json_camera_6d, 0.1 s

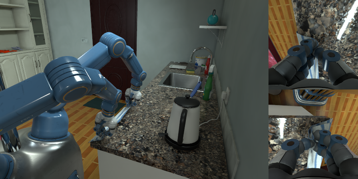R -150 214 834, -24 87 43, -90 -37 25, 0, tips 0 -8 110, 16 9 113, -16 9 114. L -24 97 1127, -24 87 43, 90 37 -24, 0, tips 0 8 116, 17 -6 119, -18 -6 119. Camera 551, 2 -93 -36
{"right": {"position": [-0.150, 0.214, 0.834], "rotation": [-0.373, 0.328, -0.868, -0.897, -0.366, 0.247], "gripper": 0.000, "thumb": [0.000, -0.008, 0.110], "index": [0.016, 0.009, 0.113], "middle": [-0.016, 0.009, 0.114]}, "left": {"position": [-0.024, 0.097, 1.127], "rotation": [0.369, -0.331, 0.869, 0.897, 0.371, -0.240], "gripper": 0.000, "thumb": [0.000, 0.008, 0.116], "index": [0.017, -0.006, 0.119], "middle": [-0.018, -0.006, 0.119]}}

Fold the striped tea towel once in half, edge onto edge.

{"right": {"position": [-0.122, 0.225, 0.826], "rotation": [-0.373, 0.323, -0.870, -0.905, -0.332, 0.265], "gripper": 0.000, "thumb": [0.000, -0.004, 0.108], "index": [0.015, 0.006, 0.111], "middle": [-0.015, 0.006, 0.111]}, "left": {"position": [0.005, 0.109, 1.119], "rotation": [0.370, -0.331, 0.868, 0.905, 0.338, -0.257], "gripper": 0.000, "thumb": [0.000, -0.009, 0.104], "index": [0.015, 0.006, 0.112], "middle": [-0.015, 0.006, 0.111]}}
